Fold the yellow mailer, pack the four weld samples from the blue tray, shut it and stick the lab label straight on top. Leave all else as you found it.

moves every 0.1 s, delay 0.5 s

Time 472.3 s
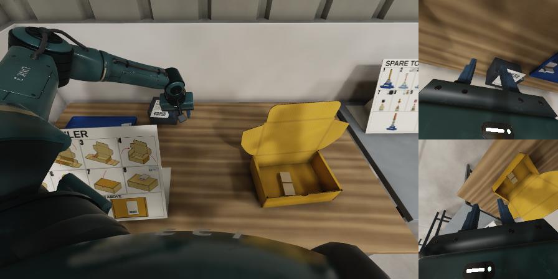C548 R593578287503596529417486554040e629530206 L468634405498593538400500495051e424544336 E532548

L447508505502499500500e485500489
L447511502502499500500
L449515500503499500500
L451521498
L461520498
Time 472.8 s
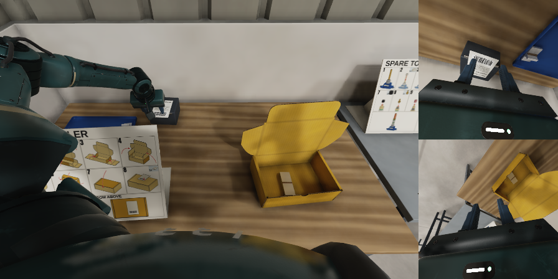C548 R593578287503596529417486554040e629530206 L440636410497590543400500493051e411546329 E532548

L479511499501500501500
hold
hold
hold
hold
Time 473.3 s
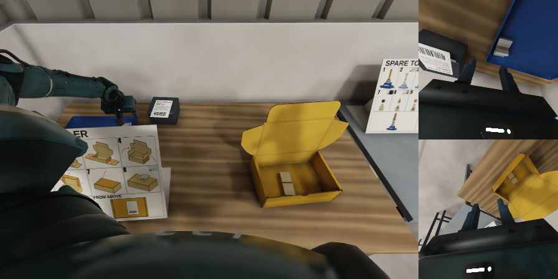C548 R593578287503596529417486554040e629530206 L413643411497589546400500492051e407549325 E532548

hold
hold
L499509503
L498518506
L498520507
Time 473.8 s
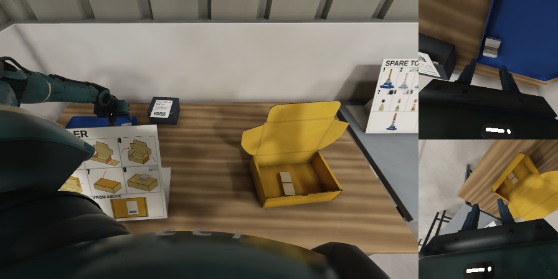C548 R593578287503596529417486554040e629530206 L410645410496588547400500492051e407550325 E532548

L498516506
L499513504
L500511503
L500507502
hold
hold
